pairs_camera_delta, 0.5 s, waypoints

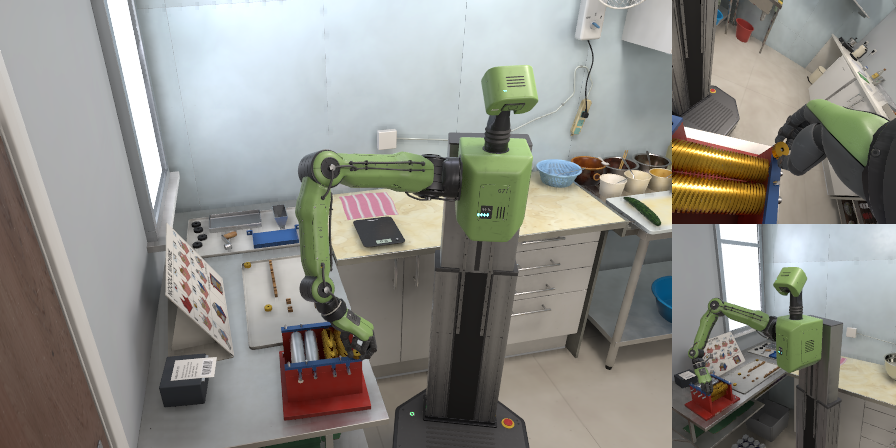R 53 329 1399, -3 88 48, 99 10 -12, 14, tips 9 33 123, 25 62 125, 6 62 125, -10 43 56. Base. Camera 1973, -3 -87 -49

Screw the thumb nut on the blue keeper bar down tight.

position x=-1 y=+0 z=+0 rotation rx=-0.2 ry=+6.5 rz=+2.4 grip=-14 thumb thumb_x=+19 thumb_y=+31 thumb_z=-14 index index_x=-4 index_y=-19 index_z=-8 middle middle_x=-1 middle_y=-15 middle_z=-6 ring ring_x=+0 ring_y=-1 ring_z=+1 | base forward=+0 left=+0 turn_left=+0.0
